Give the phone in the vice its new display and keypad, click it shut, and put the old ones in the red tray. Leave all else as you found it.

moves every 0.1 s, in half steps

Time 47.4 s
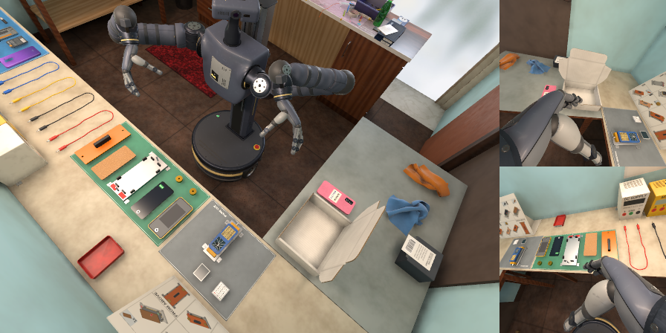C560 R423678434569565468434540436096t515488623i521606624m504606625r487607622l472604602e374689518 L543665368462568437410489542096t515512623i521394624m504394625r487393622l472396602e607657439

hold
R500496500 L500496500
R500488500e500488500 L500488500e500488500
R500478500e500478500 L500478500e500478500
R501468502e500468500 L500468500e500468500
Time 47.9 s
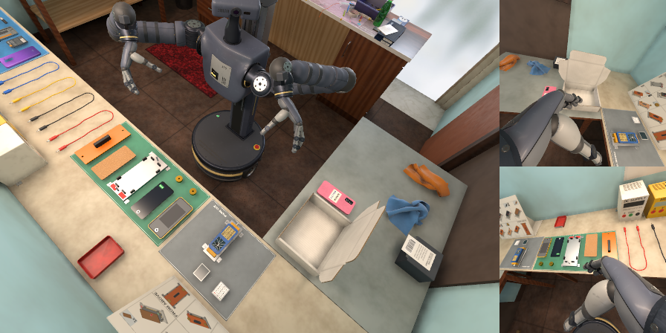C560 R423675434569565469434540436096t515488623i521606624m504606625r487607622l472604602e374687518 L543662368462568437410489542096t515512623i521394624m504394625r487393622l472396602e607654439

R501460502e500460500 L500460500e500462500
R500450500e501454497 L500450500e498454501
R500452500e501454497 L501452502e498454501
R500454500e500456500 L501456502e500456500
R500456500e500456500 L500456500e500456500
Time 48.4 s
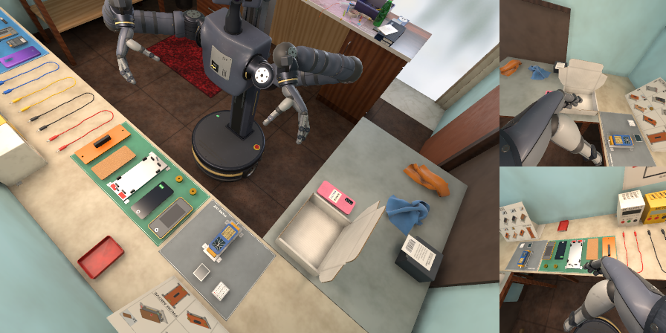C560 R424661434569565469434540436096t515488623i521606624m504606625r487607622l472604602e374675517 L543648369462568437410489542096t515512623i521394624m504394625r487393622l472396602e607642439

R500456500e500456500 L500456500e500456500
R500458500e500458500 L498456501e500456500
R500458500e500458500 L498458501e500458500
R500460500e500460500 L500460500e500460500
R500460500e500460500 L500460500e500462500
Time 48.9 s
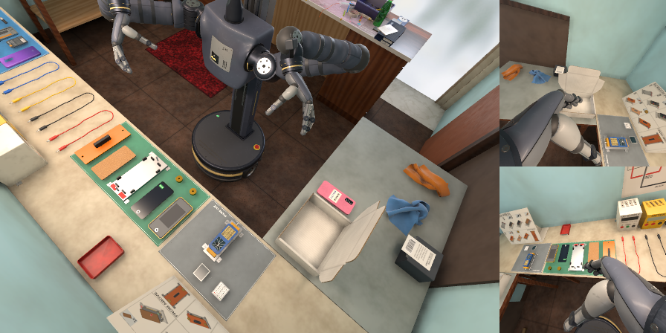C560 R424651434569565469434540436096t515488623i521606624m504606625r487607622l472604602e374663517 L543637369462568437410489542096t515512623i521394624m504394625r487393622l472396602e607630439

R500462500e500462500 L500462500e500462500
R498462501e500462500 L500462500e500462500
R498460501e500462500 L500460500e500462500
R500464500e500464500 L500464500e502464499
R502462499e500462500 L500462500e502462499
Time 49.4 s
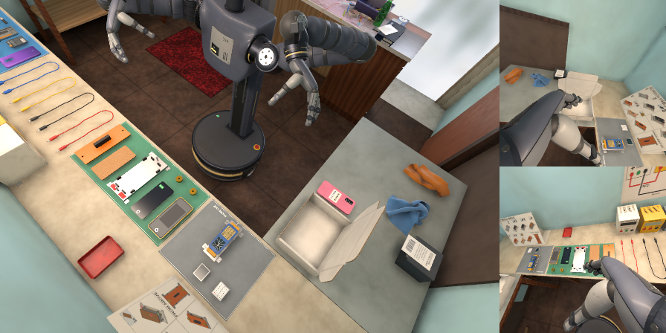C560 R423639434569565469434540436096t515488623i521606624m504606625r487607622l472604602e374652517 L543626368462568437410489542096t515512623i521394624m504394625r487393622l472396602e607620439

R500462500e499460503 L500460500e500460500
R500460500e499460503 L500460500e500460500
R501460502e500460500 L501460502e500460500
R501462502e500462500 L501464502e502462499
R500472500e497468504 L500472500e504466498
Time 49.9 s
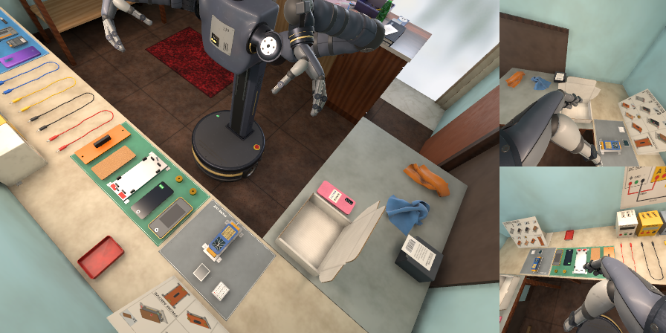C560 R424629434569565468434540436096t515488623i521606624m504606625r487607622l472604602e374641518 L543615369462568437410489542096t515512623i521394624m504394625r487393622l472396602e607609439

R500484500e497480504 L500484500e502478499
R500494500 L500494500
hold
hold
hold
hold
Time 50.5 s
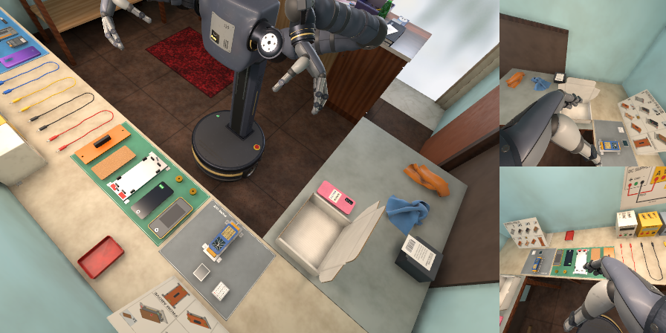C560 R424627434569565468434540436096t515488623i521606624m504606625r487607622l472604602e374639518 L543614368462568437410489542096t515512623i521394624m504394625r487393622l472396602e607606439

B500500503
B500500511
B501500523
B502500534
L504500498 B502500544
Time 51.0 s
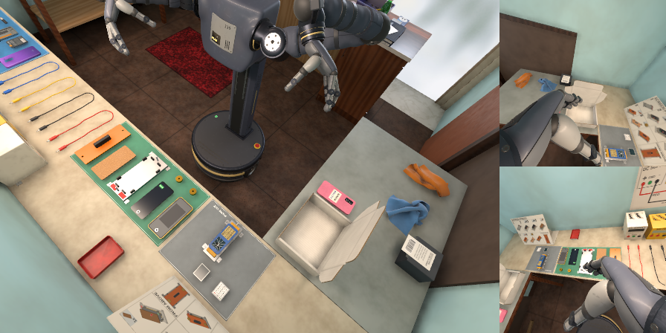C560 R430627427572565474439540431096t515488623i521606624m504606625r487607622l472604602e374639509 L554614371467568434407489535096t515512623i521394624m504394625r487393622l472396602e611606445

B502500553
R502500499 L503498501 B502500560
B502500566
R502498499 L501500502 B503500572
L501500502 B503500576
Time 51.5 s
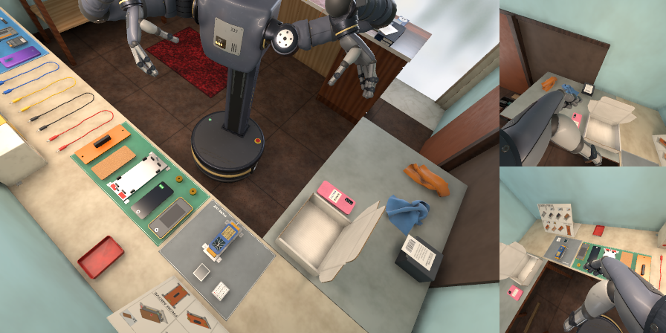C560 R450627411576565490456540420096t515488623i521606624m504606625r487607622l472604602e378639477 L584614384482568429402489514096t515512623i521394624m504394625r487393622l472396602e624606471

B503500577
B503500577
B503500577
B503500574
B503500569
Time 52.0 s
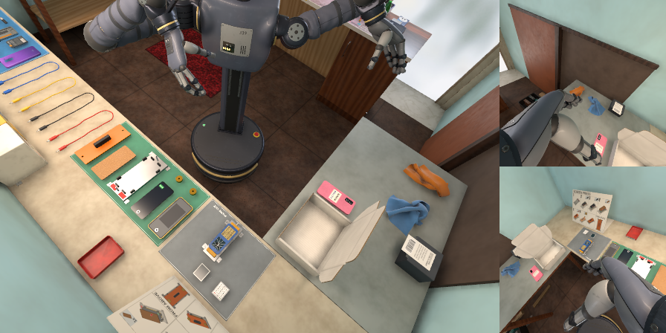C560 R482627398575565513481540410096t515488623i521606624m504606625r487607622l472604602e394639439 L618614411504568427402489484096t515512623i521394624m504394625r487393622l472396602e631606505

B502500562
R498500501 B502500555
B502500546
B501500537
B501500527
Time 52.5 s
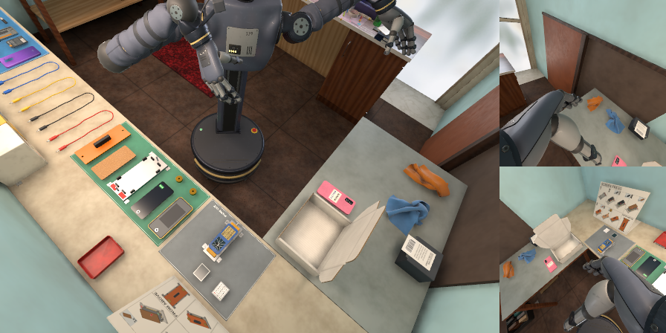C560 R507627394571565528500540408096t515488623i521606624m504606625r487607622l472604602e410639418 L636614435519568429407488464096t515512623i521394624m504394625r487393622l472396602e630606529

L497500499 B501500516
R496500500 L496500497 B502500505
B508500496
B520500491
B533500487
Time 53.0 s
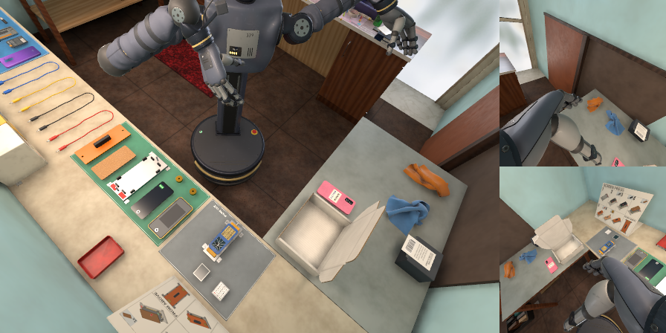C560 R507627390571565528500539408096t515488623i521606624m504606625r487607622l472604602e412639412 L637613430519568429407488464096t515512623i521394624m504394625r487393622l472396602e630606526

B544500484
B552499480
B558499477
L496498497 B562499477
B563499477
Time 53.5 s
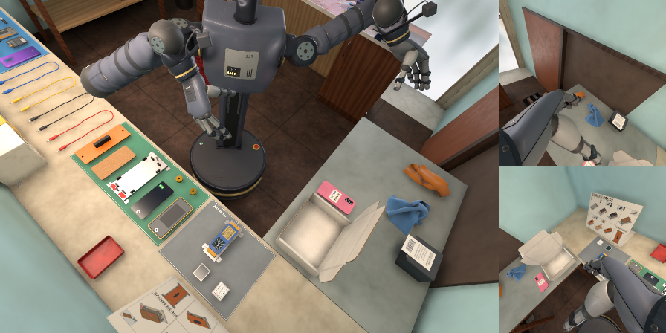C560 R499627358573565522493540408096t515488623i521606624m504606625r487607622l472604602e407639390 L632614388513568428405489472096t515512623i521394624m504394625r487393622l472396602e633606488

B561499477
B556499478
B549499481
L500498509 B540499485
B529500490
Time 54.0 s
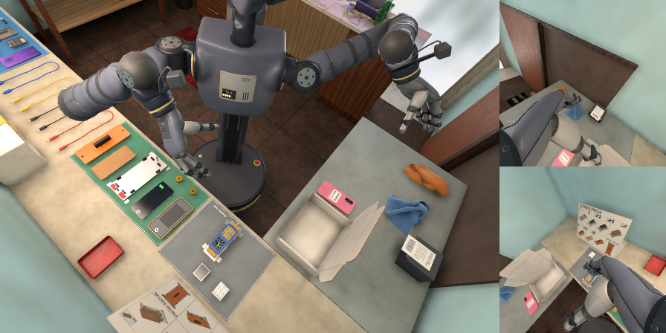C560 R491628332574565518487540409096t515488623i521606624m504606625r487607622l472604602e400639369 L625614353508568427403489478096t515512623i521394624m504394625r487393622l472396602e633606449

L502498508 B517500495
hold
hold
hold
hold
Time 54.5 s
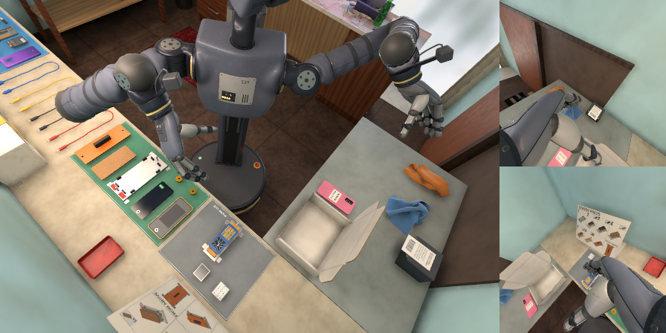C560 R489627330574565517486540409096t515488623i521606624m504606625r487607622l472604602e399639366 L624614350508568427403489479096t515512623i521394624m504394625r487393622l472396602e633606444

hold
hold
hold
hold
hold
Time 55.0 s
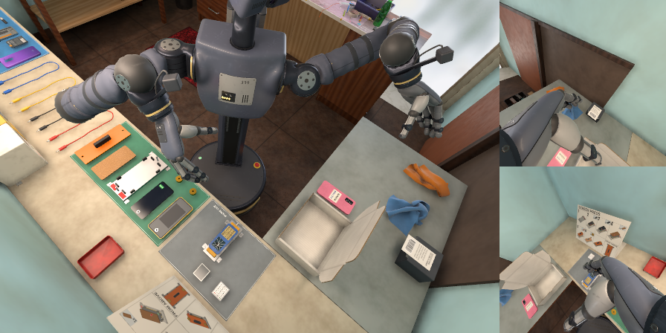C560 R489627329574565517486540409096t515488623i521606624m504606625r487607622l472604602e399639366 L624614349508568427403489479096t515512623i521394624m504394625r487393622l472396602e633606444

Ri498500500m500487500r500495501
Ri496500500m500461491r500472499l501485506
Ri495500500m501443468r501440477l505454502
Rm502453453r502441452l507437478
Ri498500500m502476459r505465447l506452454
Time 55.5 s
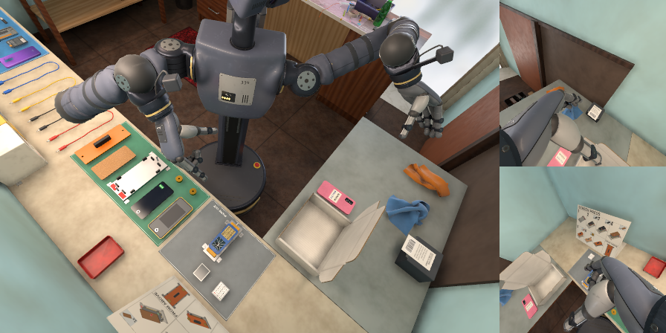C560 R489627329574565517486540409072t515488623i516604624m505546587r490542589l476547595e399639366 L624614349508568427403489479096t515512623i521394624m504394625r487393622l472396602e633606444

Rr502491467l504480458
Rl501498479
Rr500501497l500501493
R500506500499498503500t500506501i499494501r500501498l501501496 L500494496497502499500t500494501i500506501m500507500r500507500l500505503
R497518499493490508500t500512501i499489501 L499482480488508494500t500489501i500512501m500512500r500512500l500509505
